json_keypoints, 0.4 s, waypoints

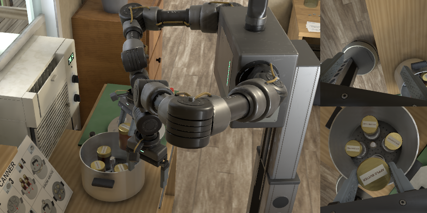R 465 -94 233, 26 17 -95, 57 -82 0, 57. L 400 316 369, 0 0 -100, 77 -64 0, 110. Base. Camera 442 1367 1334, -6 -82 -56, -100 6 2
{"right": {"points": [434.5, -114.5, 347.2, 443.3, -62.2, 232.9, 486.9, -125.2, 233.2]}, "left": {"points": [400.1, 316.3, 489.5, 449.6, 274.5, 369.3, 349.7, 357.7, 369.6]}, "base": [0.0, 0.0, 0.000]}

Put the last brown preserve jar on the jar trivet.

{"right": {"points": [434.3, -115.5, 264.3, 445.9, -67.0, 150.2, 484.0, -122.1, 150.3]}, "left": {"points": [400.5, 315.9, 489.4, 450.0, 274.2, 369.2, 350.0, 357.3, 369.5]}, "base": [0.0, 0.0, -0.001]}
